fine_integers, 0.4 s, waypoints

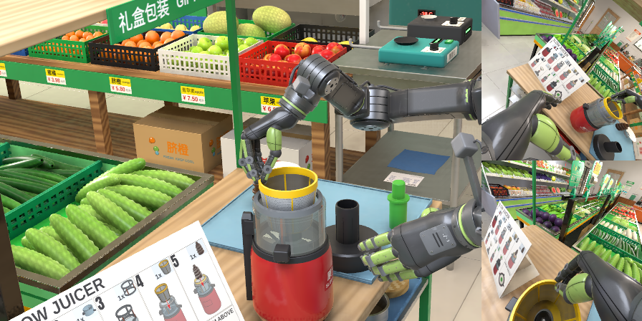R 562 -32 293, 5 38 -92, 99 -11 0, 0, tips 15 41 123, 21 52 126, 3 53 124, -13 46 121, -27 49 109. L 333 285 346, 15 -88 -45, -89 -32 32, 96, tips 15 12 123, 21 -106 124, 4 -106 125, -13 -107 122, -28 -104 102. Base. Camera 453 1290 905, 10 -91 -40, -99 -8 -6
56199,-3173,29342,-21220,-18990,-4295,0,1529,4133,12331,2063,5231,12585,302,5252,12398,-1273,4641,12054,-2734,4932,10912,33306,28538,34619,18663,-10573,8372,9600,1503,1201,12308,2111,-10569,12422,401,-10622,12529,-1255,-10690,12155,-2815,-10438,10222,0,0,0

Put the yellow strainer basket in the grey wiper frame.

56218,-3204,27866,-21222,-18970,-4270,0,2029,7933,9931,1863,2431,10985,453,4278,11840,-1173,4541,12054,-2727,4929,10913,33315,28564,34612,18672,-10571,8357,9600,1500,1195,12310,2112,-10562,12425,401,-10616,12531,-1257,-10692,12153,-2816,-10435,10223,-19,-2,0
